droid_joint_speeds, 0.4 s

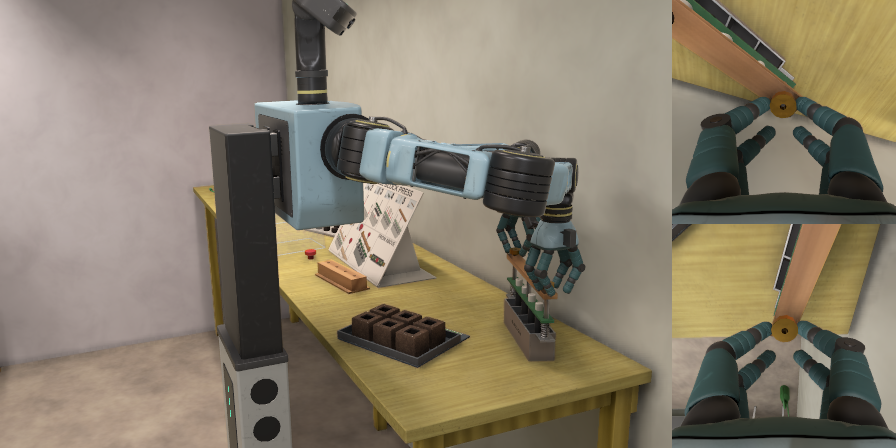R joints 78 63 -88 109 -99 84 -133, 449 -272 180, 0 -1 -100, 100 -1 0, 23, tips 18 -19 131, 19 20 132, -19 19 131, -19 -18 131. L joints 72 -2 -72 52 -116 93 158, 549 -21 180, 0 0 -100, -31 95 0, 24, tips 19 19 131, 19 -21 131, -19 -18 131, -19 19 131. Torso joints 833. Base. Camera -352 -1272 622, 32 92 -24, 94 -34 -4

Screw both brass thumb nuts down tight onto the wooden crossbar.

[-0.06, 0.04, 0.05, 0.13, -0.02, 0.02, 1.92, 0.97, 0.001, 0.055, -0.029, 0.000, -0.094, -0.051, 0.000, -0.078, -0.043, 0.000, 0.081, -0.047, 0.10, -0.12, -0.17, -0.15, 0.17, -0.07, -1.98, 0.97, -0.002, -0.058, -0.031, 0.000, 0.099, -0.053, 0.000, 0.084, -0.050, 0.000, -0.082, -0.049, 0.001, 0.000, 0.000, 0.000]
